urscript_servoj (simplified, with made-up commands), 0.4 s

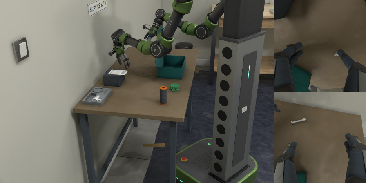R joints -15 27 82 37 -96 55, 680 11 955, 54 20 -82, 65 -71 26, 126, tips 0 -75 146, 12 74 147, -12 74 147. L joints 10 21 79 22 -69 165, 637 251 863, -10 -22 -97, 99 -15 -7, 94, tips 0 56 146, 12 -55 146, -12 -55 147. Torso joints 657. Base. Camera -1013 1410 1596, 72 -55 -43, -62 -78 -4
right: servoj([-0.2547, 0.4712, 1.4275, 0.6391, -1.6835, 0.9557])
right: rq_move(0)
right: set_thumb([0.000, -0.075, 0.146])
right: set_index([0.012, 0.074, 0.147])
right: set_middle([-0.012, 0.074, 0.147])
left: servoj([0.1723, 0.3716, 1.3766, 0.3853, -1.2051, 2.8758])
left: rq_move(66)
left: set_thumb([0.000, 0.056, 0.146])
left: set_index([0.012, -0.055, 0.146])
left: set_middle([-0.012, -0.055, 0.147])
set_torso([0.657])
set_base([0.000, 0.000, 0.0000])

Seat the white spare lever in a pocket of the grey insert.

right: servoj([-0.2545, 0.4717, 1.4247, 0.6390, -1.6827, 0.9547])
left: servoj([0.1632, 0.4615, 1.2986, 0.5488, -1.2338, 2.8049])
left: rq_move(65)
left: set_index([0.012, -0.055, 0.147])
set_base([0.000, 0.000, -0.0004])
